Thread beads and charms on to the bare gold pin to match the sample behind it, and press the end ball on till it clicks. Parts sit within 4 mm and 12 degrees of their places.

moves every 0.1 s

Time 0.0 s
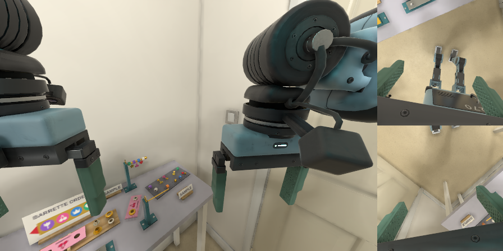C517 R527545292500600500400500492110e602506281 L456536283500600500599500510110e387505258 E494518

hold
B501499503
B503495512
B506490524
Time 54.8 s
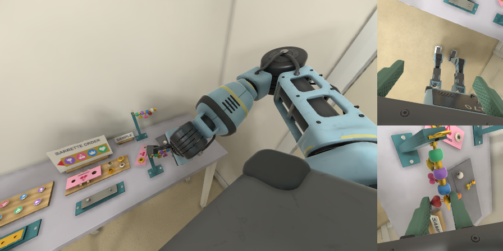C539 R486600333471582550461442572030e564526341 L435528257500600500581500559110e388498201 E463540

hold
hold
R500500500500501500514
hold
hold
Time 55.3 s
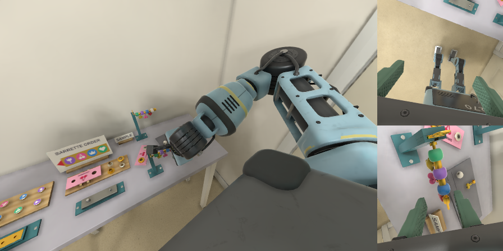C539 R486600333471582550461442572044e564526341 L435528257500600500581500559110e388498200 E463540

hold
hold
R506496501499498500500
R513491504498497499500
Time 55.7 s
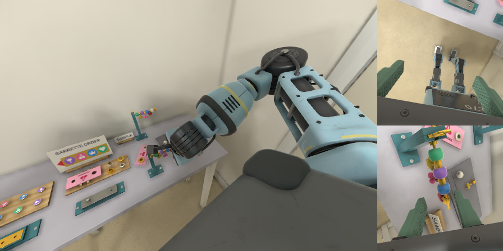C539 R487600333471582549460443572044e566526341 L435528257500600500581500559110e388497200 E463540

R517496517494492495500
R516506531490486492500
R507514537487483490500
R495518536486480488500
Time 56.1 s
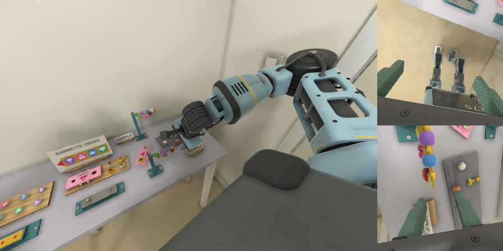C539 R492602344472591532443458570044e580527338 L435528257500600500581500559110e387498201 E463540

R482518532487479486500e470499506
R473518527489478485500e450500508
R467517522491479485500
R466516518492481485500
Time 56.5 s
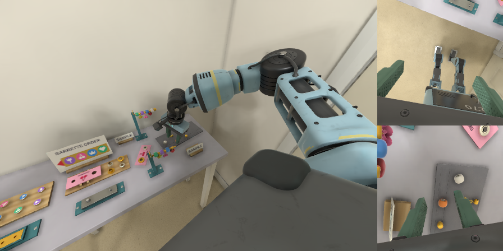C539 R482610357487599508416485553044e561528341 L435528257500600500581500559110e388498201 E463540

R471511513494485488500
R480509508496489492500
R489505505498494496500
R496502503500498499500
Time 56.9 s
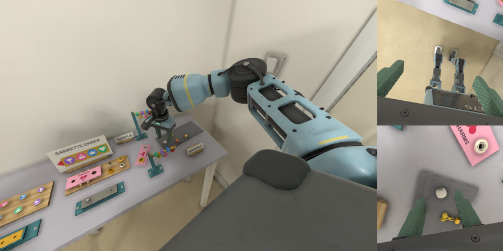C539 R473614361500600500407500538044e543533341 L435528257500600500581500559110e388497200 E463540

hold
hold
hold
R501508501500500500488
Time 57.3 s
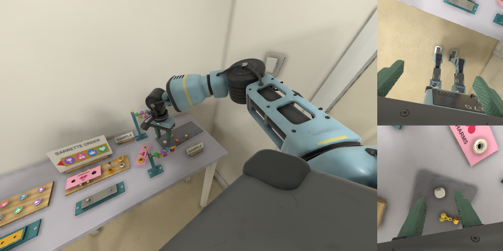C539 R472614362500600500407500538044e543533341 L435528257500600500581500559110e388497200 E463540

R501517501499500500500
R500519500
R500516500
R500509500
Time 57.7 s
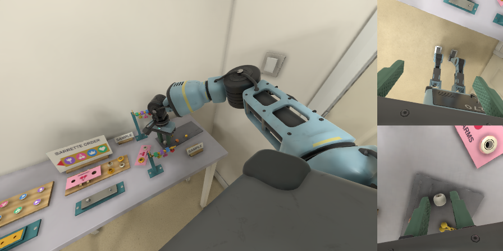C539 R473622362500600499407500538032e542538341 L435528257500600500581500559110e388497200 E463540

hold
hold
R500500500
R500500500500500500481
hold
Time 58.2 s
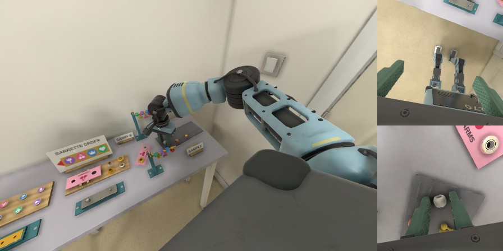C539 R473622362500600499407500537022e542538341 L435528257500600500581500559110e388497200 E463540

hold
hold
R500498500
R501488499500501500493
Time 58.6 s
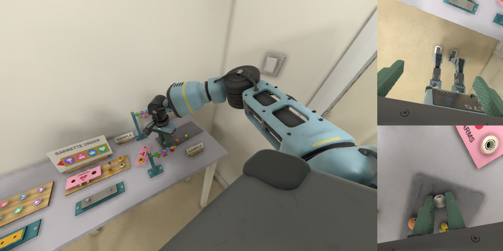C539 R473621361500600499407500538018e542538341 L435528257500600500581500559110e388497200 E463540

R505476496500503500504
R516471487500512500500e522475500
R527471478499521500500
R535474473499527500500
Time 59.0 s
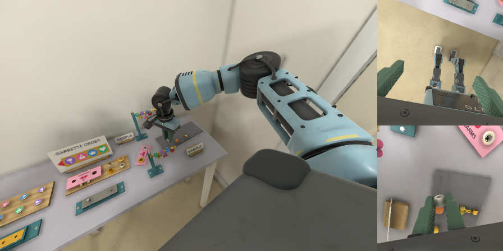C539 R481609355499600499418500557017e551529342 L435529257500600500581500558110e388498201 E463540

R539478470499531500500
R536480470500530500500
R530482471499527500500e532483493
R512488476499518500500e514487495
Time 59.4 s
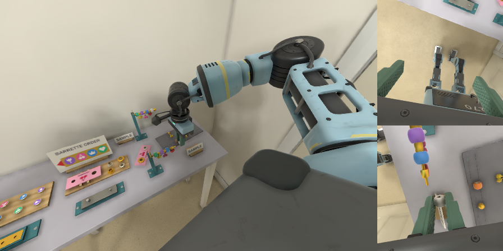C539 R495600342498600500449499586017e568520339 L435528257500600500581500559110e388497200 E463540

R495495483499508499500
R492498492
R497501498
hold
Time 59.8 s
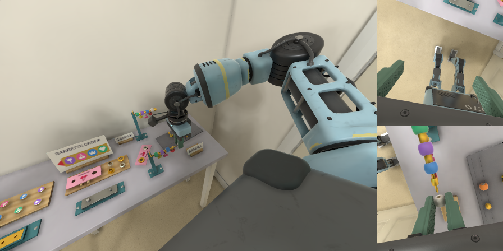C539 R492599339499600499452500588017e567519339 L435528257500600500581500558110e388497200 E463540

hold
R499500500
R497500499
R496501497501500500500
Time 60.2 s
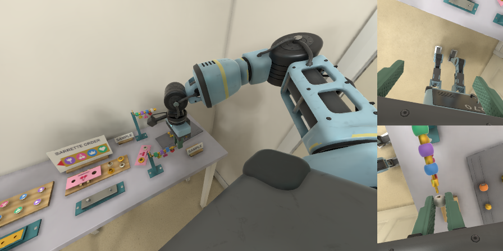C539 R492599338499600499452500588017e566519339 L435528257500600500581500559110e388498200 E463540

R496501497
R496500497
R495500497
R495500497
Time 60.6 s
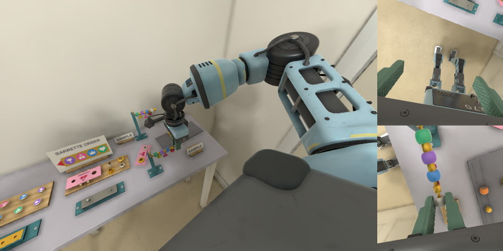C539 R490600337499600500452500588017e564519339 L435528257500600500581500559110e388498201 E463540

R495500498
R495500498
R495500497
R495500497
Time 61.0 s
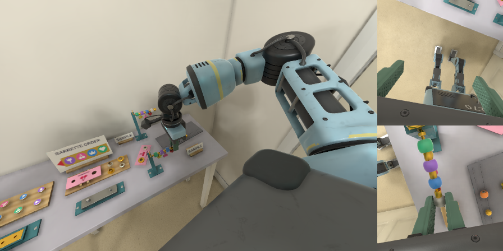C539 R487600336499600500452500588017e561519339 L435528257500600500581500559110e388498200 E463540

R495500497
R495500497
hold
R499500499
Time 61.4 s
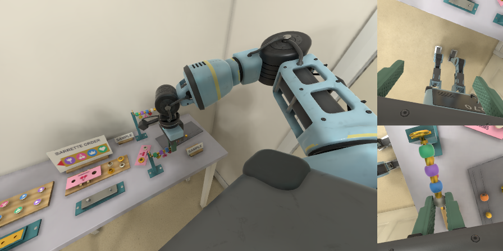C539 R486600335499600500452500588017e560519339 L435528257500600500581500559110e388498201 E463540

hold
hold
hold
R500500500500500500514
hold
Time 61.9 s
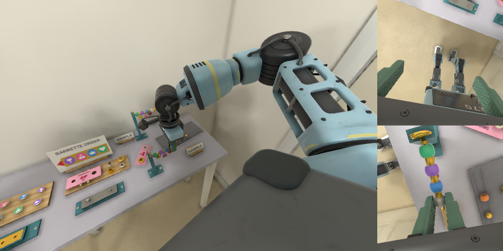C539 R486600335499600500452500588021e559519339 L435528257500600500581500559110e388498201 E463540

hold
hold
R503495502
R508488506
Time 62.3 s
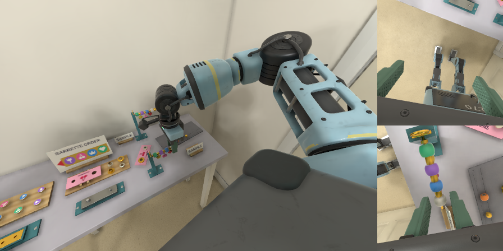C539 R486599335499600500452500588031e560518339 L435528257500600500581500559110e388498200 E463540

R515484515
R524484528e526497497
R530489539
R530498546
